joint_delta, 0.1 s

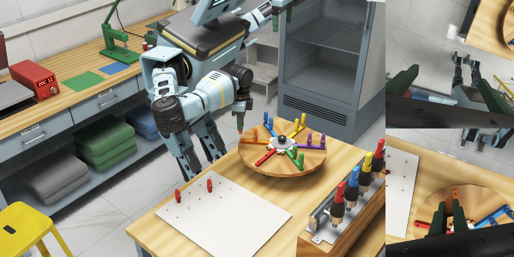R joints 114 53 -85 132 -83 95 55, 353 -204 170, -1 -1 -100, -42 91 -1, 12. L joints 144 57 -71 123 136 -116 80, 276 257 399, 0 0 -100, 0 -100 0, 110. Torso joints 457. Base. Camera 1044 -1263 1023, -55 62 -56, 78 61 -8

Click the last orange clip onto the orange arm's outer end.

R494475500491495492528488 L500499500500501501501500 B500500500
